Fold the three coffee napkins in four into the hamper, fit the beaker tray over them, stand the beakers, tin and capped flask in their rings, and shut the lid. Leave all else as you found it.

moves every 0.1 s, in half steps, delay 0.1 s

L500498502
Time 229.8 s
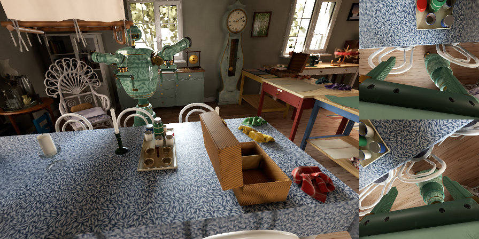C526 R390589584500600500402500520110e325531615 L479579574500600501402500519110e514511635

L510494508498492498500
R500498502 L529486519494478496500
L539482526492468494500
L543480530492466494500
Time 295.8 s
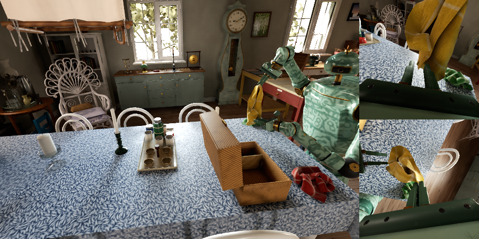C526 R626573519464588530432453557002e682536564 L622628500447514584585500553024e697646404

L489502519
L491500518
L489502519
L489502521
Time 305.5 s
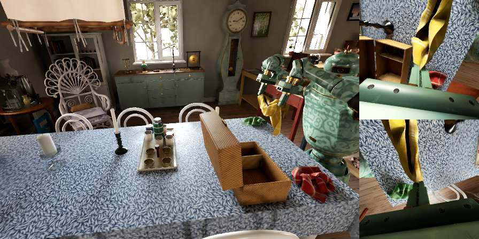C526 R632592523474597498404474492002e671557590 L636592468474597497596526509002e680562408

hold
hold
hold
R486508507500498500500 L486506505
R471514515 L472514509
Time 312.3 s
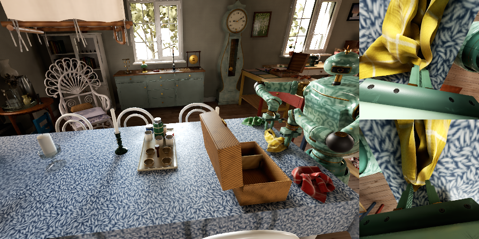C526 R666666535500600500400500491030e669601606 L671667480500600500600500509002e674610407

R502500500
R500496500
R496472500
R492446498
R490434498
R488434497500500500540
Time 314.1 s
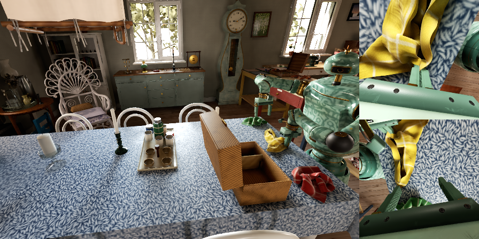C526 R642630522503599483402500483090e665584599 L671667480500600500600500509002e674610407

hold
hold
R495520484492490496460
R491540468482478493500
R488548460478472491500
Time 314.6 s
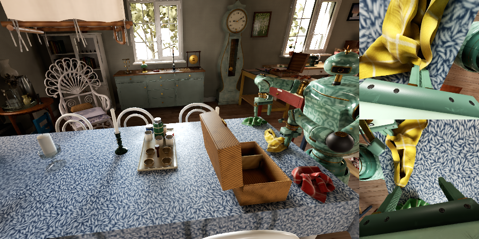C526 R641631520504598481402500480085e665586598 L671666480500600500600500509002e674610407

R488548460478472491500
R488546460478474491500
R488546460478474491500
R488546462478474491500
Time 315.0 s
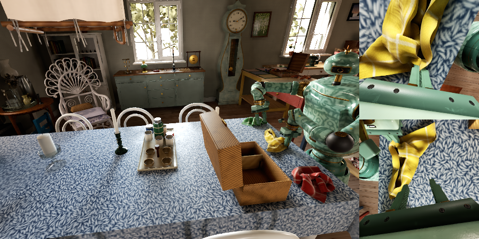C526 R639641512516593467408502460050e662599594 L671667480500600500600500509002e674610407

R490544464478476493500
R495526478486486497500
R500508492
R502500500498500500500
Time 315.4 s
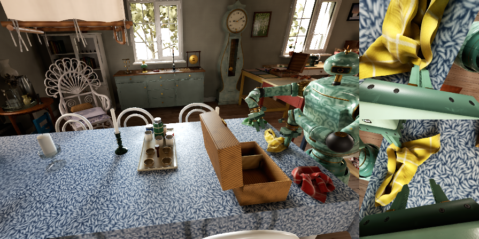C526 R636650505527587459416500446050e661609588 L671667480500600500600500509002e674610407

R502500500
R500500500500500500500
R502498500502502500484 L500500500502500500500
R508502498508510502500 L500500500506500500500
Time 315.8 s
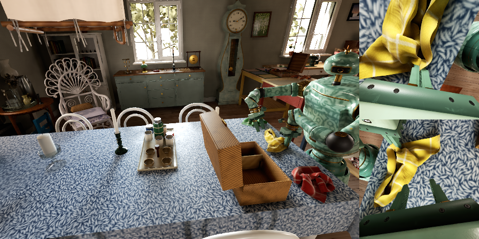C526 R636650505527586458416500446050e661610588 L671667480500600500600500509002e674610407

R512506495514520503500 L502500500510500502500
R514508493516526505500 L502500500514500501500
R516508493518526505500 L502498500516500501500
R516508493518526503500 L502500500516500501500
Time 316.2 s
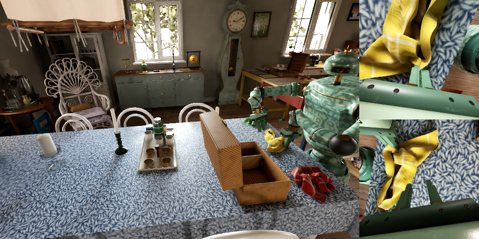C526 R638651504521590463410503457034e661607588 L670667480500600507600500509002e677613404

R516510493518526503500 L500500498514500503500
R516510493516526503500 L500500500514500501500
R518508495516526503500 L502500502514500501500
R518508495518526503500 L502500500514500501500e525524479
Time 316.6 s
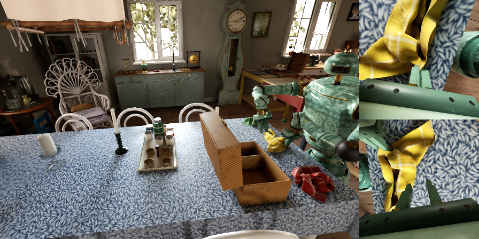C526 R641654503512595472403505476034e659604586 L671667480499598518600500509002e681617398

R516508495518526503500 L502500500514500501500
R516508495518524503500 L500500500514500501500
R518506495518524503500 L500500500514500501500
R518506495518526503500 L502500500516500501500
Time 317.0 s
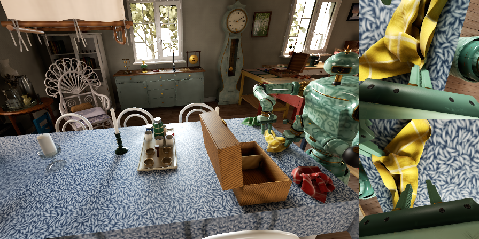C526 R645656501505599485400505498034e657597580 L671667480498596529600500509002e688622393

R516508495518526503500 L502498500516500501500
R518508495518526503500 L502498500514502501500
R516506495516524503500 L500500500512500501500
R512502497510514504500 L500500500508500502500
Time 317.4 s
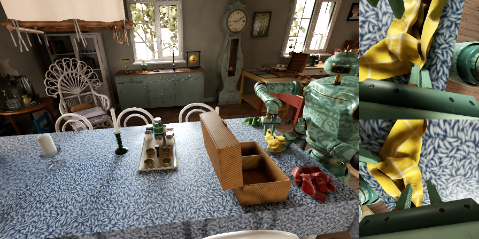C526 R648658500501600496401502516034e656593574 L671667480497592539600500509002e692624389

R504500500
hold
hold
hold
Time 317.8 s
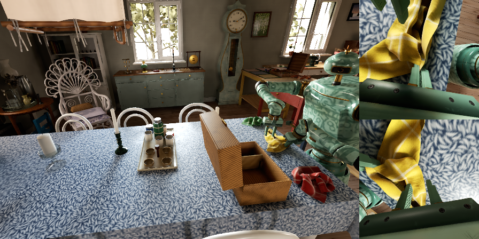C526 R650658500500600500402499522034e656591571 L671667480496591542600500509002e694625388

R502500500
R502504500
R504508500
R504510500
R504510498500500498500
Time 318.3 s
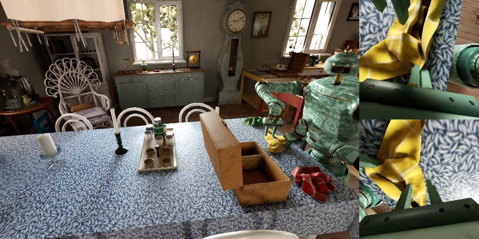C526 R650659500500600500402500522034e656592571 L671667480496591542600500509002e694625388

R504510498
R502510500
R502510500
R502510500
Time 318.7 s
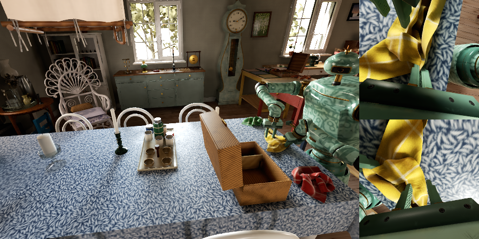C526 R650662500501600500402500522034e656593570 L671667480496591542600500509002e694625388

R504512500
R504512500
R504510498
R502508498
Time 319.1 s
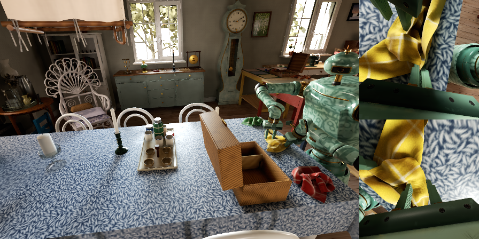C526 R651664500501600500402501522034e655595570 L671667480496591542600500509002e694625388

R502510500
R504510500498502500500
R504510500
R502510500
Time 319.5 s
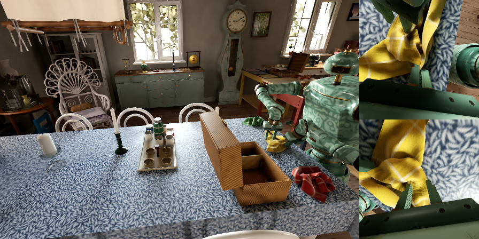C526 R651667499501600500403501523034e656597570 L671667480496591542600500509002e694625388

R500512500
R500510500
R500510500
R500512500500498500497
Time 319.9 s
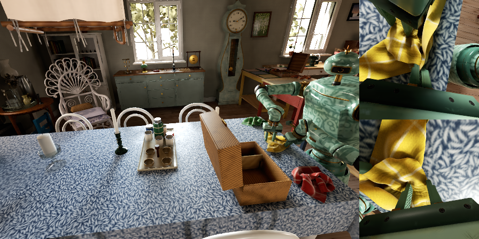C526 R651669499501600500403501523034e656598570 L671667480496591542600500509002e694625388

R500498500500500500509
R500498502
hold
hold
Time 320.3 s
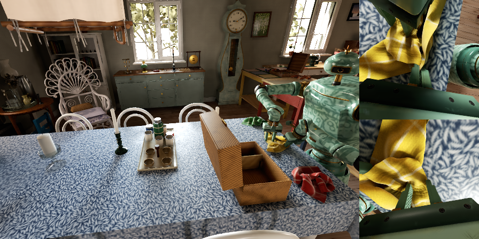C526 R651669499501600499403501523034e656598570 L671667480497591542600500509002e694625388

hold
hold
hold
R500500500500500500495
R500502500
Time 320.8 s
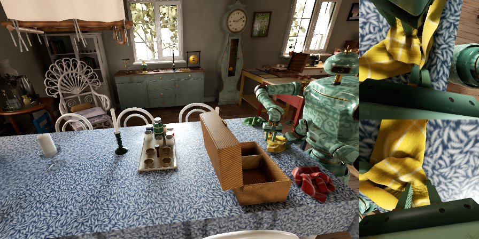C526 R651669499501600499403501523028e656598570 L671667480496591542600500509002e694625388

hold
R502502500
R500504500500498502495
hold
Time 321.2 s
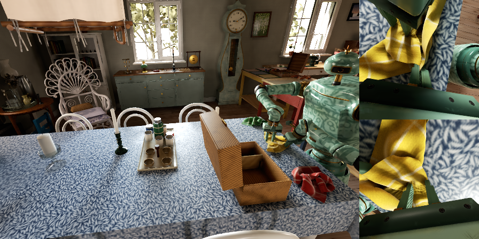C526 R651669499501600499403501522024e656599570 L671667480496591542600500509002e694625388

hold
hold
R500504500502502500495
hold
R500504502500500502495
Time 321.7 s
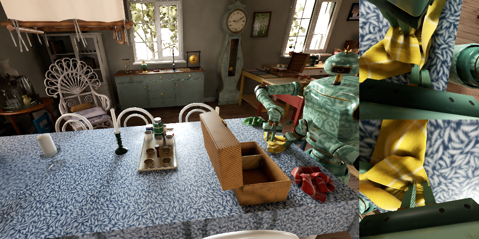C526 R651669499501600500403501523019e656598569 L671667480496591542600500509002e694625388

hold
R500502502500500500495
hold
R498504500500500502497
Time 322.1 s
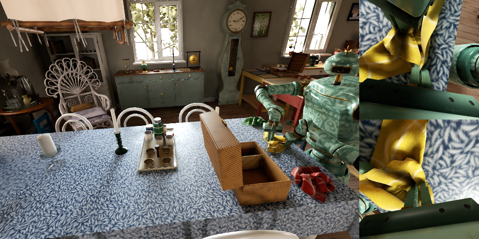C526 R652669499501600500403501522009e656598570 L671667480496591542600500509002e694625388

hold
R500504502500500500495
hold
hold
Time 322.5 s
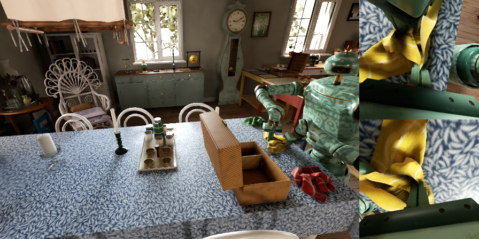C526 R651669499501600499403501522002e656599570 L671667480496591542600500509002e694625388

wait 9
R496490502
R492482504502500502500
R490476506502500504500
R490474506
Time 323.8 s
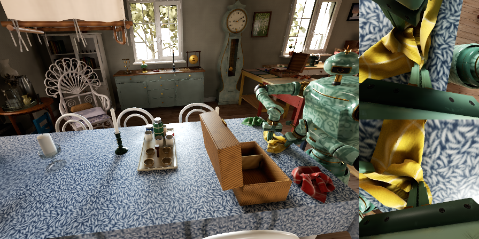C526 R650667500501600500403501522002e656597570 L670667480496591542600500509002e694625388

R484480509
R479486513
R475490515
R473490515
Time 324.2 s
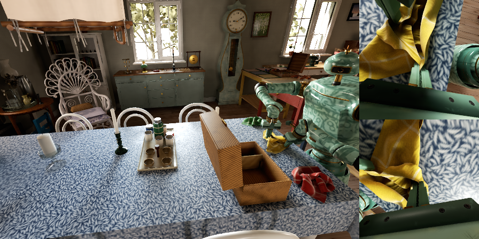C526 R648663501500600500402500522002e656595572 L670667480496591542600500509002e694625388

R471490515
R469488517
R467488520
R465488520
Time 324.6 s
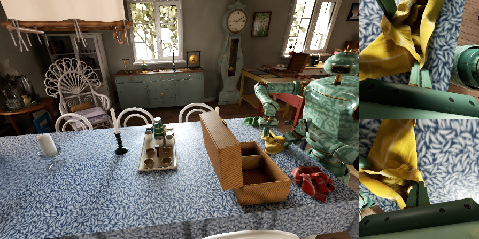C526 R643661504502600499402502521004e656594574 L669667480495590542599501510002e694626388

R461488522
R461488524
R465492522
hold
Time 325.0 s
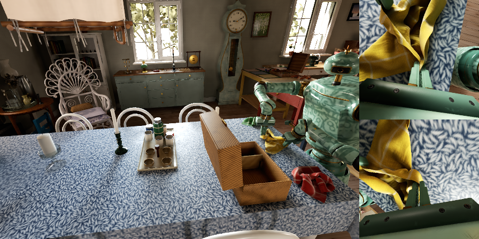C526 R640659505504600498402504520005e656594575 L668666481493590543599502512003e694626389

hold
hold
hold
R481496513507506512500
R484498511509508514500
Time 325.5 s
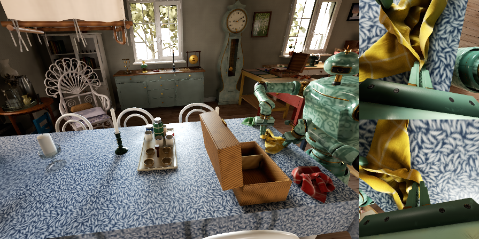C526 R640659505504600498402504520005e656594575 L668666481493590543599502512003e694626389

R486498509509510516500
R488498507 L520502493498506496511
R486498509507506512500
L516502495498506496500
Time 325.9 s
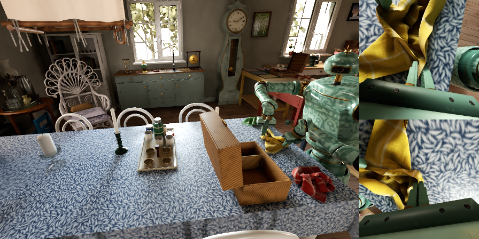C526 R640660505498600502403497523002e656593574 L670667480495590543599501510014e694626388

hold
hold
hold
hold
